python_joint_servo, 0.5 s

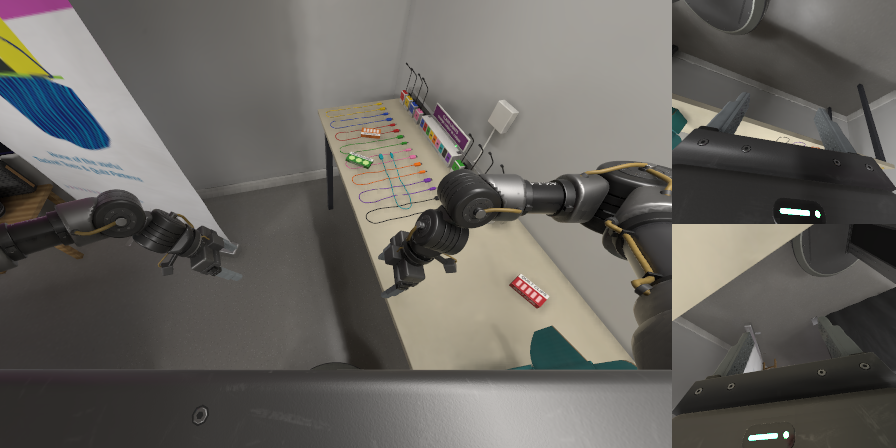R joints 72 35 -94 125 -65 -19 84, 381 -122 195, 1 34 -94, -100 2 0, 90. L joints 60 60 -87 109 -50 -7 63, 440 285 148, 10 -43 -89, 92 38 -8, 91. Torso joints 941. Base. Head 0 55. Camera 122 1 786, 57 0 -82, 0 -100 0
right.servo_j([1.259, 0.614, -1.649, 2.183, -1.137, -0.340, 1.466])
right.gripper.move(0.090)
left.servo_j([1.047, 1.039, -1.519, 1.905, -0.868, -0.116, 1.108])
left.gripper.move(0.091)
torso.move(0.941)
base.move(0.000, 0.000, 0.000)
head.move(0.001, 0.961)

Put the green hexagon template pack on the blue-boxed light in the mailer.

right.servo_j([1.258, 0.620, -1.649, 2.186, -1.135, -0.339, 1.462])
left.servo_j([1.050, 1.032, -1.518, 1.905, -0.873, -0.119, 1.114])
base.move(0.087, -0.011, -0.256)
